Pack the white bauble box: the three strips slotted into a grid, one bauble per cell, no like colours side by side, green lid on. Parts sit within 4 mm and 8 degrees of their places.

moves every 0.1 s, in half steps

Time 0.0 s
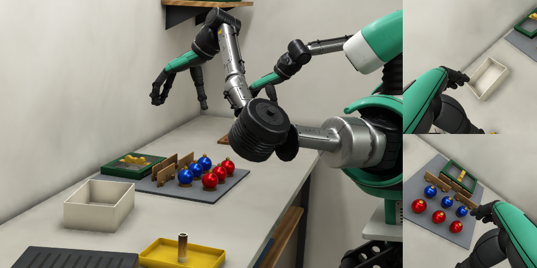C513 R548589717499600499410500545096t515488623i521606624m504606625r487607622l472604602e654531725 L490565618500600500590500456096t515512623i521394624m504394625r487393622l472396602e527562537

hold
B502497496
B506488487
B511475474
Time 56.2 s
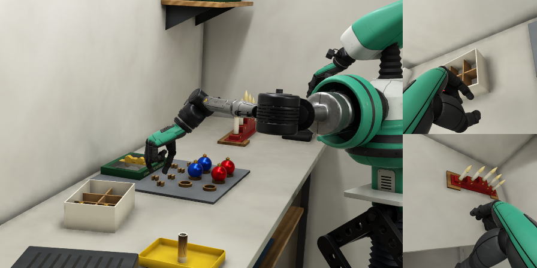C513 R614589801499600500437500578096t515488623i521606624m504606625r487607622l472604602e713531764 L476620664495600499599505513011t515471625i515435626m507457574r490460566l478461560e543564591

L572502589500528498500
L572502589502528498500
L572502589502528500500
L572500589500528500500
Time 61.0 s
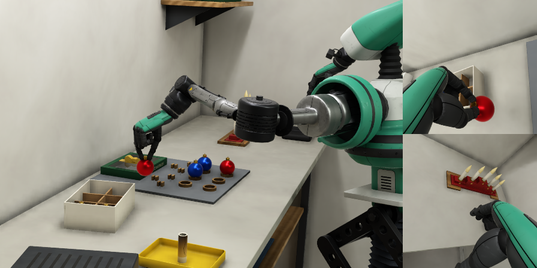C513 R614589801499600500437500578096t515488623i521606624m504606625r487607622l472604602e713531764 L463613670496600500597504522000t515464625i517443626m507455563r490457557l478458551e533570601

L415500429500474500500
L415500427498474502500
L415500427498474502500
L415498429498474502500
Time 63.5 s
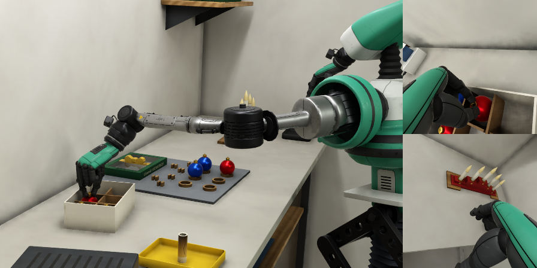C513 R614589801499600500437500578096t515488623i521606624m504606625r487607622l472604602e713531764 L431631642496600498584504553000t515464625i516443626m507455563r490457556l478458551e527577611

Lt502489497i501511496
L500500500t500496499i500504499
Lt500501500i500499500
Lt500501500
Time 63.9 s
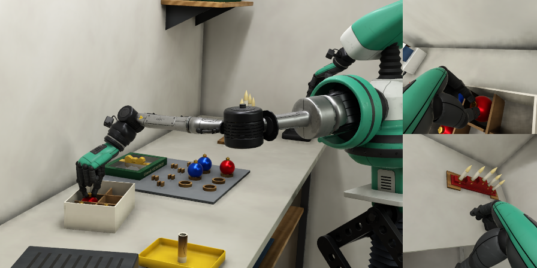C513 R614589801499600500437500578096t515488623i521606624m504606625r487607622l472604602e713531764 L431631642496600498584504553003t515466625i516441626m507455563r490457556l478458551e527577611

L500500500t500502500i500498500
Lt500502500i500498500
L500496500t500505499i499494499m500500502r500501501l500501501
L500480500r500500503
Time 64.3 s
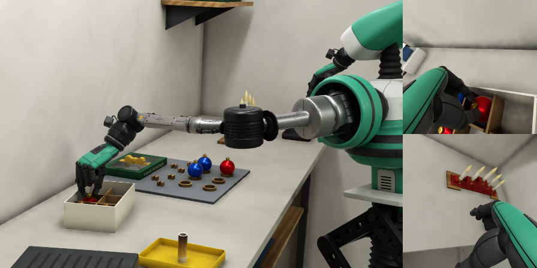C513 R614589801499600500437500578096t515488623i521606624m504606625r487607622l472604602e713531764 L430631642496600498584504553008t515469625i516438626m507455564r490457556l478459551e527577612

L502460502m500501507r500501504l500501504
L514444514500504500500m500501504r500502507
L530440533500510500500m499501507l501501506
L548460557500520498500m499500505r500500503
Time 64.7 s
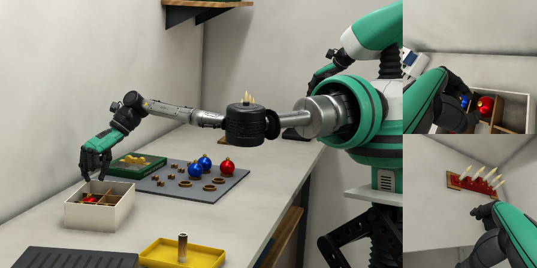C513 R614589801499600500437500578096t515488623i521606624m504606625r487607622l472604602e713531764 L434620647496600498587505549011t515471624i515434625m506457570r490459563l478460556e527575610

L561484573500528498500m499500505r500500502l501501504
L571500583500530498500i500501500m500500502r500500502
L575504587502532500500m500500502
L576504589502532500500
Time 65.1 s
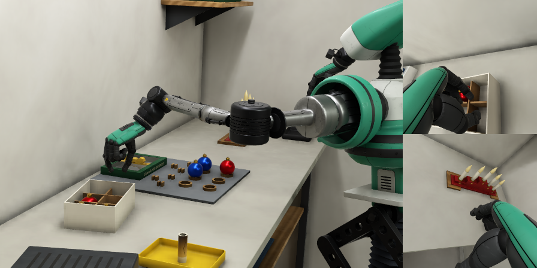C513 R614589801499600500437500578096t515488623i521606624m504606625r487607622l472604602e713531764 L449620664495600499595505529011t515472624i515435625m506457574r490459565l478461559e530573606

L576502589502532498500r500501501
L576502589500532498500
L576502589500532498500
L574502589500530500500
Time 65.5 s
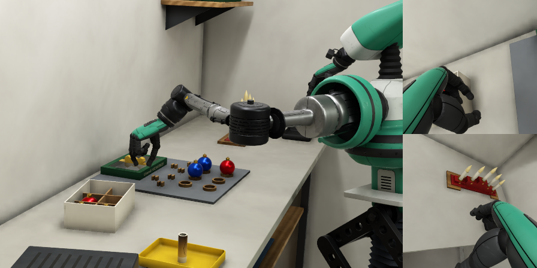C513 R614589801499600500437500578096t515488623i521606624m504606625r487607622l472604602e713531764 L464620682495600499600505507011t515472624i515435625m506457574r490460566l479461559e529574606

L574502589502530498500
L575502587502532498500
L575500587500532500500
L574500587500532500500e482510536
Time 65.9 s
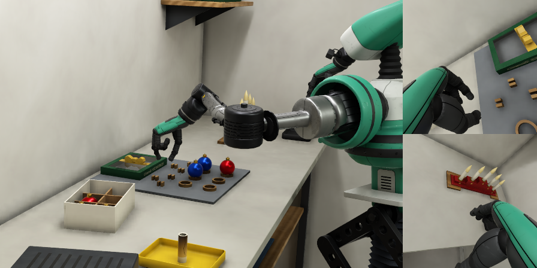C513 R614589801499600500437500578096t515488623i521606624m504606625r487607622l472604602e713531764 L480620700495600500599505485011t515472624i515435625m506457574r490460566l479461559e527577611

L574502587500530500500e481512542
L568502580502532500500
L563506573500532498500
L558512567500522498500
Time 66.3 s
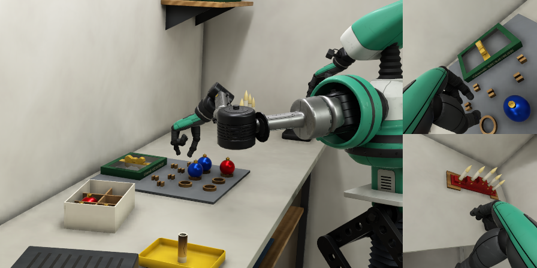C513 R614589801499600500437500578096t515488623i521606624m504606625r487607622l472604602e713531764 L493621716496600501593504464011t515472624i515435625m506457574r490460566l479461559e523580620

L555522564500510500500
L543526550
L528522534
L515514516
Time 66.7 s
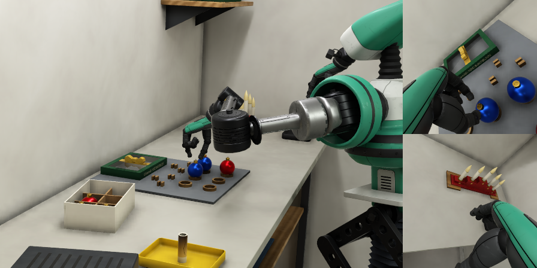C513 R614590801499600500437500578096t515488623i521606624m504606625r487607622l472604602e713531764 L501626726496600501592504462011t515472624i515435625m506457574r490460566l479461559e521584629

hold
hold
hold
L498508500502502500500t500498500i500502500
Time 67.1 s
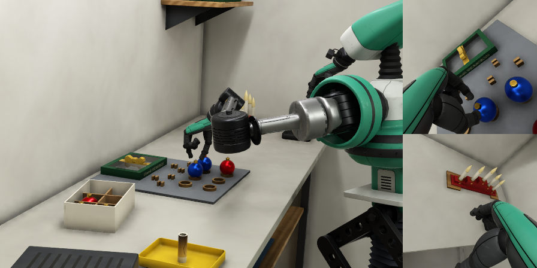C513 R614589801499600500437500578096t515488623i521606624m504606625r487607622l472604602e713531764 L501627726496600501592505462011t515472624i515435625m506457574r490460566l479461559e521585630

L498516500t500496500i500504500
L498520498502500502500i500505500
L498518498502500502500t499496500i500505500
L500510500t500497500i501505500
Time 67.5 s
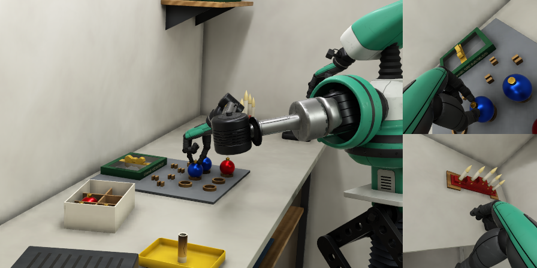C513 R614589801499600500437500578096t515488623i521606624m504606625r487607622l472604602e713531764 L501630726495600503592506461004t515468624i516440626m506457574r490460566l479461559e521586629

Lt500497500i501505500
L500502500t500501500i500505500
Lt500498500i500503499
Lt501493498i501507497m500500498r500500498l500500499
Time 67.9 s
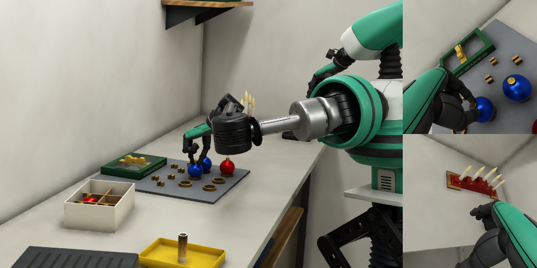C513 R614589801499600500437500578096t515488623i521606624m504606625r487607622l472604602e713531764 L501630726495600503592506461003t515468624i516443626m506457574r490460566l478461559e521586629

Lt501488496i502511495m500500497r500500497l501500497
Lt501490497i501509497
Lt501494498i501506498m500500497r500500497
L500500500m500500497r500500497l500499498
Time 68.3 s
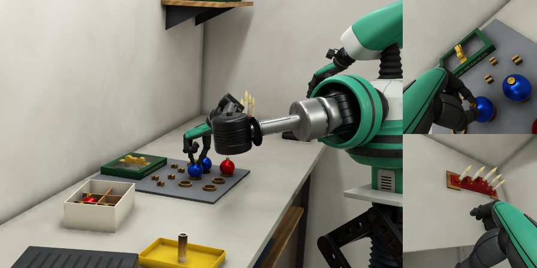C513 R614589801499600500437500578096t515488623i521606624m504606625r487607622l472604602e713531764 L501630726495600503592506461002t515466624i516443625m506456571r490460563l479461556e521586629

L500484500m500500497
L500462500
L497432496t501492498i501507497m500500498r500499499l500499499
L492416487500498500500t501491498i502509497m500500497r500499498l500499499e497472496
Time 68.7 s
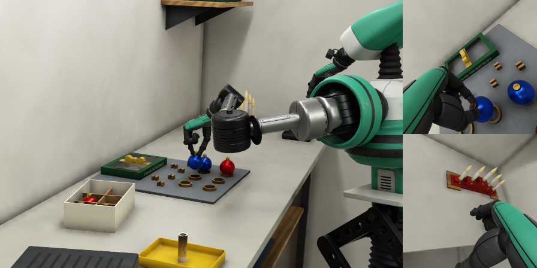C513 R614589801499600500437500578096t515488623i521606624m504606625r487607622l472604602e713531764 L500621725495600503592506461002t515467624i516443625m506456568r490460561l478460554e521584629

L479428469500490500500t501490497i502510497l500499498e501470482
L467458447500482500500t501488497m500500497r500499498
L453482425498474500500t501487496i501512495r500499498l500500498
L445494412498472498500
